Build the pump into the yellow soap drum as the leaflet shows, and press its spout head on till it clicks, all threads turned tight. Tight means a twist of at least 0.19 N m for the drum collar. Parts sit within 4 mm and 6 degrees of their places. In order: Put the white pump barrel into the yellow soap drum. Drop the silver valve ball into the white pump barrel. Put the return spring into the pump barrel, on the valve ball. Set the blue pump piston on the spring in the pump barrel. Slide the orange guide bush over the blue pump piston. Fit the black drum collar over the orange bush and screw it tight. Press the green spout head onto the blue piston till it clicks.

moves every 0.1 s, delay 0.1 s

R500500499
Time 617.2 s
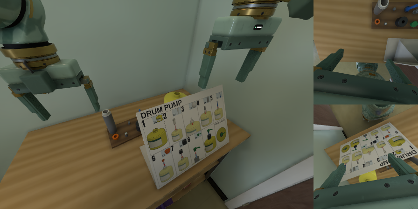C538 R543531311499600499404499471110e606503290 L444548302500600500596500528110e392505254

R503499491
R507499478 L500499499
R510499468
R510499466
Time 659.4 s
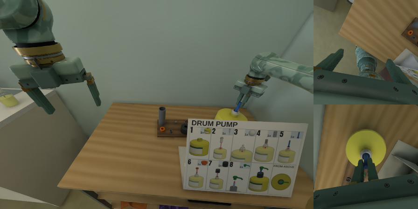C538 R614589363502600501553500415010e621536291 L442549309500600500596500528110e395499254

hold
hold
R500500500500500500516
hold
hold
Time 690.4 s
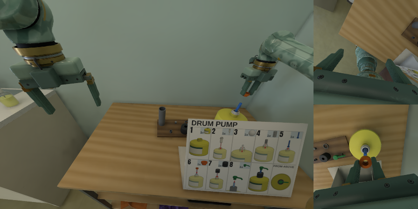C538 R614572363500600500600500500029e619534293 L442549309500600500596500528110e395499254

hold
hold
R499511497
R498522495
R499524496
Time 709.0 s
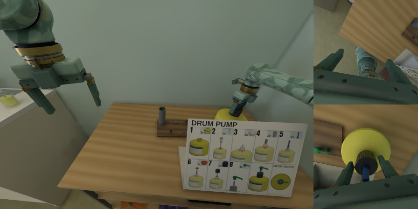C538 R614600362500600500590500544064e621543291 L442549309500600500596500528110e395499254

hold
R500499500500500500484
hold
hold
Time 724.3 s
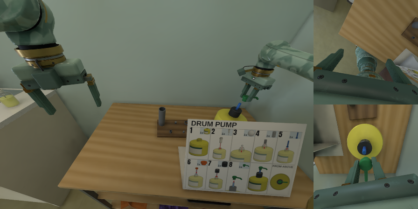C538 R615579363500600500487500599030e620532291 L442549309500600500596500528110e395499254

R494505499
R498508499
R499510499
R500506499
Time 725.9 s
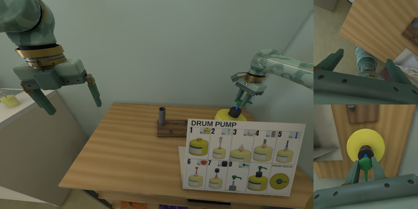C538 R613586363500600500488500599030e621534291 L442550309500600500596500528110e395499254

R501492500
hold
hold
hold
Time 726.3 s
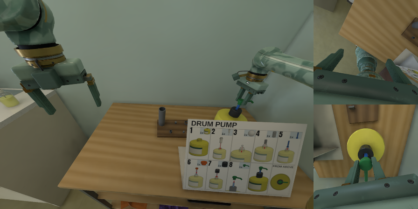C538 R613584362500600500488500599030e620534291 L442549309500600500596500528110e395499254

R499500499
R499503499
R500504499
R500502500500500500518
R500500500
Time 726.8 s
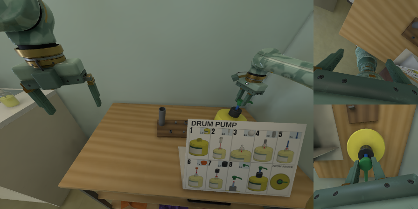C538 R613586363500600500488500599030e621534291 L442549309500600500596500528110e395499254

hold
hold
R500498499
R500489499e499493499 Le501500500
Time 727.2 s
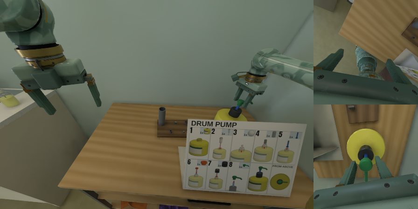C538 R613586363500600500488500599048e621534291 L442549309500600500596500528110e395499254

R500478500
R500467500
R500462499
R501460499
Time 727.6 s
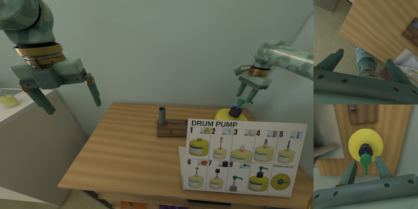C538 R613574362500600500488500599048e619529291 L442549309500600500596500528110e395499254

R500462500
R500469500
R500477500
R500488499
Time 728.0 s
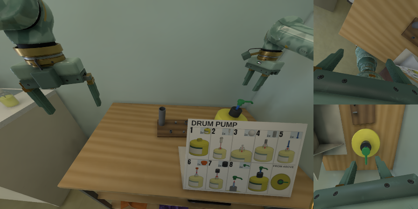C538 R613560362500600500488500599048e616523293 L442549309500600500596500528110e395499254

R500495499
hold
hold
hold
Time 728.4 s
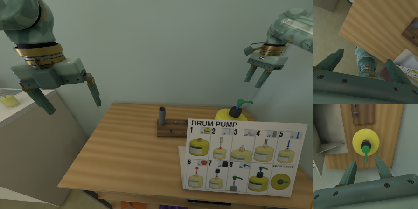C538 R613558362500600500487500599048e616522293 L442549309500600500596500528110e395499254

hold
hold
hold
hold
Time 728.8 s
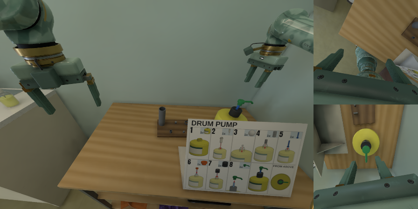C538 R613558362500600500487500599048e616522293 L442549309500600500596500528110e395499254

hold
hold
hold
hold
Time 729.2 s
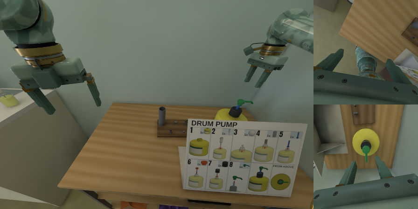C538 R613558362500600500487500599048e616522293 L442549309500600500596500528110e395499254

done
